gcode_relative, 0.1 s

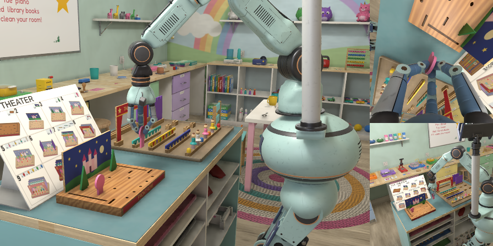R 447 279 137, 0 -2 -100, 100 1 0, 2, tips 0 -12 147, 6 4 146, -6 4 146. Base. Camera -120 1361 476, 35 -90 -25, -93 -36 2

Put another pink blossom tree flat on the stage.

G91 G1 X-0.8 Y20.9 Z-2.4 A0.0 B0.0 C0.0 S0.0
